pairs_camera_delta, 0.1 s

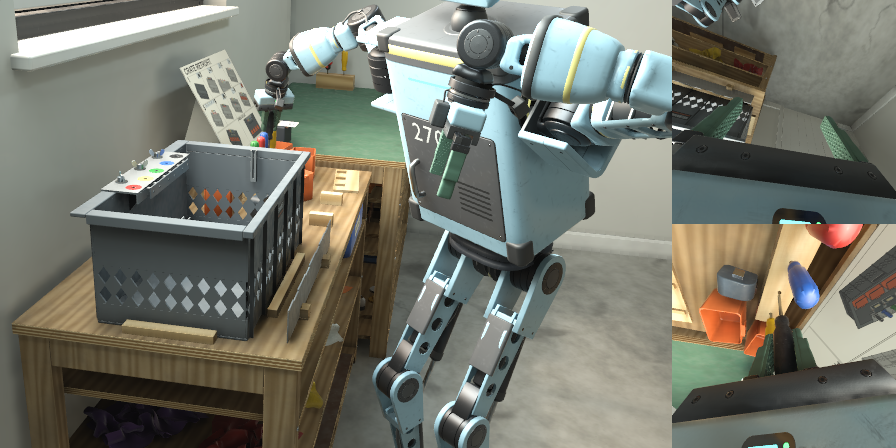R -206 -301 2211, -21 76 62, -89 11 -44, 25. L 163 -71 1106, -26 90 35, -3 35 -93, 110. Base. Camera 703, 5 -93 -36

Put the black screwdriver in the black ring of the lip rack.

R: position x=+3 y=-55 z=-25 grip=-13 | L: position x=+0 y=+0 z=+0 | base forward=+0 left=+0 turn_left=+0.0
